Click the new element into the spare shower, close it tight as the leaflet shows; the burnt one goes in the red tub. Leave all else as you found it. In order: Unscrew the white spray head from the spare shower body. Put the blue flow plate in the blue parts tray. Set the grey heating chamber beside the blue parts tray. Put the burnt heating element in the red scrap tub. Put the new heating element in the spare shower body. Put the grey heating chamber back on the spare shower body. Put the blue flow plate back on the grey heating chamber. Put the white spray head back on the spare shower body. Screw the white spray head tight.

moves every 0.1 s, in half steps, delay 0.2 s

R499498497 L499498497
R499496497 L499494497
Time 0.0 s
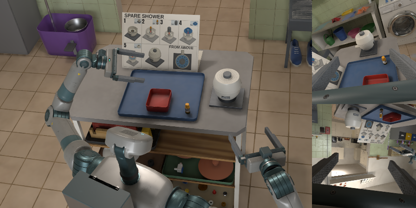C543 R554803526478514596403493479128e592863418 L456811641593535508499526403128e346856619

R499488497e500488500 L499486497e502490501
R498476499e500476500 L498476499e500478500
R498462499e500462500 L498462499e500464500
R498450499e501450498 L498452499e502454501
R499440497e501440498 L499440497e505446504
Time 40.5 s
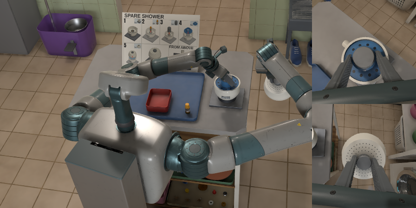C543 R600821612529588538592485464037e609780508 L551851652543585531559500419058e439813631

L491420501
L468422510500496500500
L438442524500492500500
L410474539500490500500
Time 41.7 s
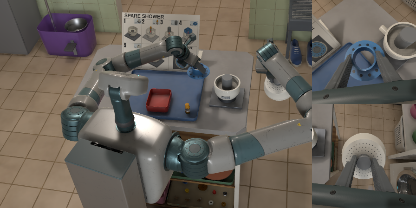C543 R600821612529588538592485464037e609780508 L516841668538584537570500429058e411811641

L411574537500484500500
L440594525500484500500
L464606513500486500500
L485600505502488501500
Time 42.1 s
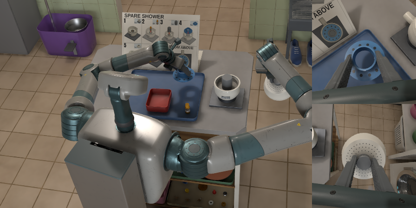C543 R600821612529588538592485464037e609780508 L499853675535585540577499436058e395817640

L493584501502490501500
L496560498
L496540498
L498522499
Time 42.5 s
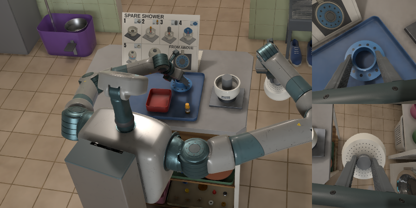C543 R600821612529588538592485464037e609780508 L496870677531585543581500441058e392826637

L498506499
hold
hold
hold
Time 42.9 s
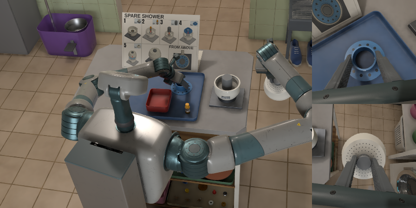C543 R600821612529588538592485464037e609780508 L496874677531585543581500442058e391829636

L498498499500500500520
hold
hold
hold
hold
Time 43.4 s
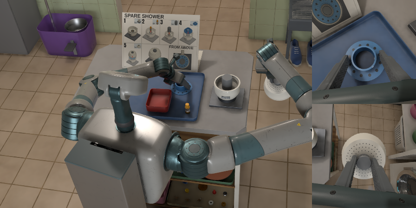C543 R600821612529588538592485464037e609780508 L496874677531585543581500442078e392829636

hold
L499476497500502500500
L499450497500504500500
L499418497500508500500
L502398496500510500500
L512386492500512500500
L527384487500514500500
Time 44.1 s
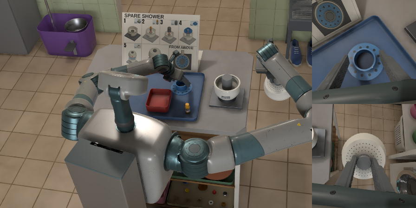C543 R600821612529588538592485464037e609780508 L496867676532585543580500440078e392825637

L551396476500516500500
L575412466500516500500
L593438458498514499500
L604460452500514500500
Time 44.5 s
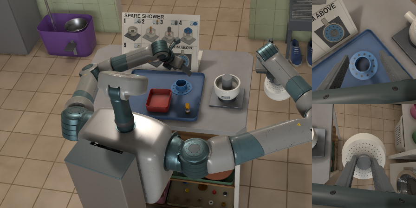C543 R600821612529588538592485464037e609780508 L501847674535585540575500433078e396815641

L609480450501512498500
L612488449501512498500
L612492449501512498500
L610492448501512498500
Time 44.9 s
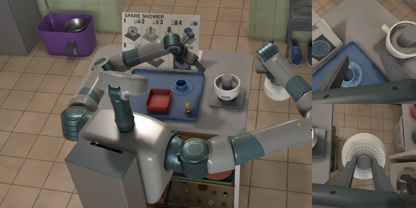C543 R600821612529588538592485464037e609780508 L519839667538585536569500427078e412810641

L607494449500512500500
L601496453501512498500
L583494461501510498500
L560496471
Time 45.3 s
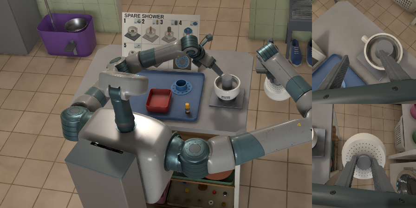C543 R600821612529588538592485464037e609780508 L539838658541585533563500423078e430808637

L533496483501504498500
hold
hold
hold
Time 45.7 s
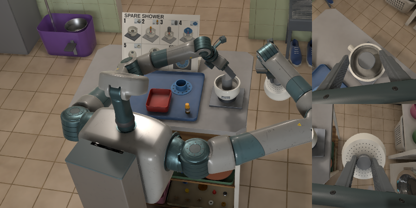C543 R600821612529588538592485464037e609780508 L551838652543585532560500420078e441806633

hold
L499512497500500500494
L499530497
L496548498
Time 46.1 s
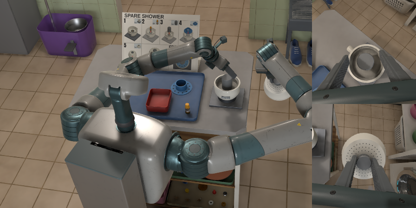C543 R600821612529588538592485464037e609780508 L552838652543585531559500419077e441806632

L496554498
L496550498
L496542498
L496524498
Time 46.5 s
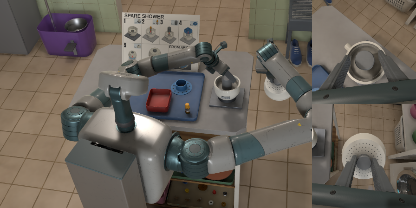C543 R600821612529588538592485464037e609780508 L552846652543585531559500419072e440810632

hold
hold
hold
L498496499500500500460
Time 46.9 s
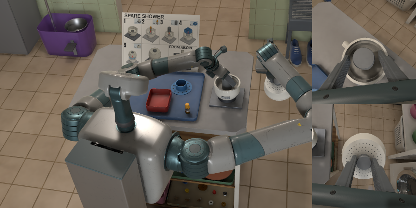C543 R600821612529588538592485464037e609780508 L552851652543585531559500419072e440813631

L498496499500500500460
L498496499500500500460
L496498498500500500490
L496498498500500500490
L496498498500500500490
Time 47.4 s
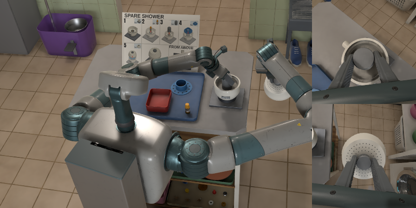C543 R600821612529588538592485464037e609780508 L552851652543585531559500419049e440813631

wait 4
L498478499
L498454499
L496426498
L490412503
L466416514500496500500
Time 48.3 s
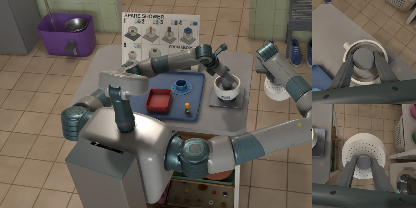C543 R600821612529588538592485464037e609780508 L552847652543585531559500419049e440811632

L435430532500490500500
L406462545500486500500
L387490555500486500500
L381508557500484500500
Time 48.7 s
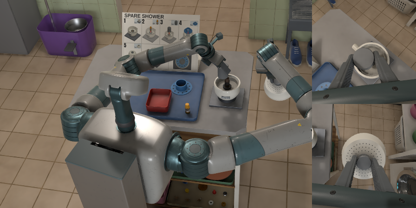C543 R600821612529588538592485464037e609780508 L545833655542585533562500422049e438804634

L379514558500484500500
L381516557500484500500
L379516556500484500500e404526512
L379516558499484502500
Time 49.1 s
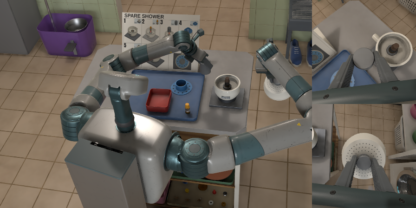C543 R600821612529588538592485464037e609780508 L525834666539584537569500428049e421806640

L379514558499482502500
L379516558499482502500
L379516558500484500500
L379518558500484500500
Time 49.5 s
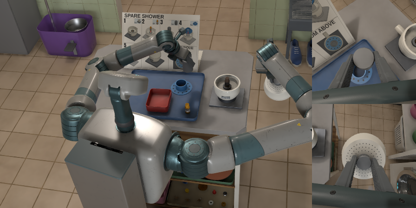C543 R600821612529588538592485464037e609780508 L504837676535585541576500435049e403809642

L381520557500482500500
L387536553500482500500
L400558548500480500500
L425586534500480500500
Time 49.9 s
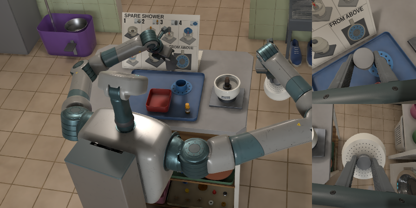C543 R600821612529588538592485464037e609780508 L483841687530585544582500443049e385811641

L455604520502482501500
L479604509502484501500
L492588503502488501500
L496564498
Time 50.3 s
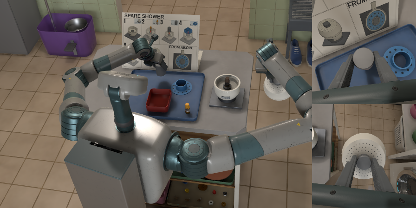C543 R600821612529588538592485464037e609780508 L471857693525585547588500453049e375818638

L497544497
L499522497
L499508497
hold
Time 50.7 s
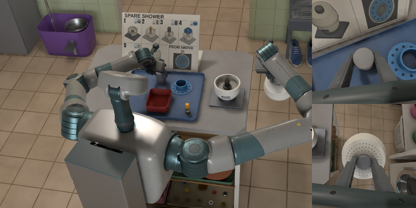C543 R600821612529588538592485464037e609780508 L470868693523585548590500457049e375825635

hold
hold
hold
L500500500
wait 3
L499500497500500500523
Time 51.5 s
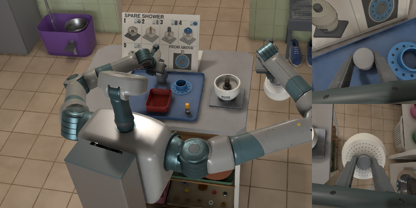C543 R600821612529588538592485464037e609780508 L471869693523585548590500457049e375825635

hold
hold
hold
hold
hold
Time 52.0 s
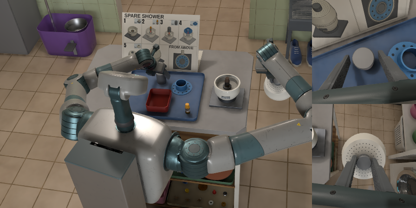C543 R600821612529588538592485464037e609780508 L471869693523585548590500457072e375825635

L498472499500502500500
L501442498500506500500
L507406494500512500500
L518386488498516499500
L540382477497518501500
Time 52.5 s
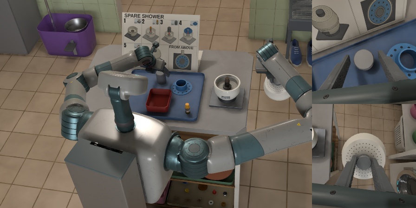C543 R600821612529588538592485464037e609780508 L471863693524585548589500455072e375824636

L564392466497520501500
L591420451499522502500
L608446443499520502500
L619470437499518502500
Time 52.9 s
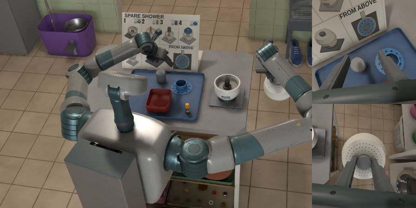C543 R600821612529588538592485464037e609780508 L479844689529585544583500445072e380814640

L622484435497518501500
L622492434498518499500
L622494434498516499500
L622494434500516500500
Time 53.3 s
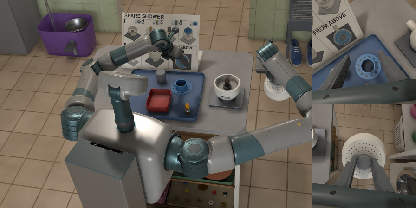C543 R600821612529588538592485464037e609780508 L500839678533586539576500436072e397810642

L624494434500516500500
L624492436500518500500
L622492435500518500500
L619492437500516500500
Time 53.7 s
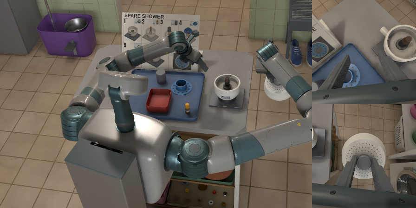C543 R600821612529588538592485464037e609780508 L523838666536587535570500428072e416809640

L612494438498514499500
L595494448499512497500
L571496460501510498500
L540496476
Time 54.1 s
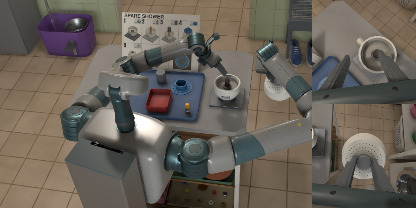C543 R600821612529588538592485464037e609780508 L544837656538587531562500422072e435806635

L515496489501504498500
hold
hold
L496498498500500500500
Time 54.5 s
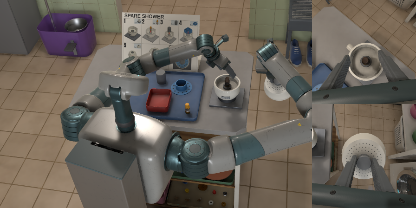C543 R600821612529588538592485464037e609779508 L551837652540587530559500420072e443804632

L496500498500500500473
L496520498
L496540498
L496554498
